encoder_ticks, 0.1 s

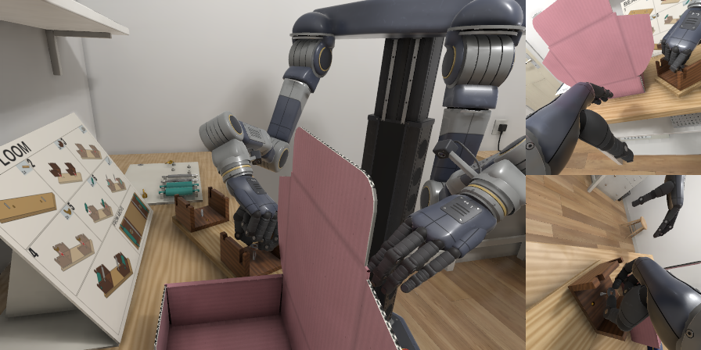R joints -2 34 -20 77 45 -86 -82, 511 20 51, 29 7 -95, -22 97 0, 6, tips 18 32 107, 18 60 108, 6 45 63, -10 43 56, -22 42 51. L joints 35 7 0 114 45 -88 -31, 442 258 106, 18 -31 -93, -95 20 -25, 96, tips 15 12 123, 21 -106 124, 4 -106 125, -13 -107 122, -28 -104 102. Torso joints 578. Base. Camera 869 391 391, -67 -66 -34, -71 70 3
2025,2434,1825,2921,2565,1074,1113,6,18,32,107,18,60,108,6,45,63,-10,43,56,-22,42,51,2441,2127,2043,3341,2561,1043,1700,96,15,12,123,21,-106,124,4,-106,125,-13,-107,122,-28,-104,102,578,0,0,2048

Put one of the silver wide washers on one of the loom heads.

2028,2434,1825,2920,2566,1073,1111,0,18,40,103,19,53,104,6,45,63,-10,42,56,-21,41,52,2441,2127,2043,3341,2561,1043,1701,96,15,12,123,21,-106,124,4,-106,125,-13,-107,122,-28,-104,102,578,0,0,2048
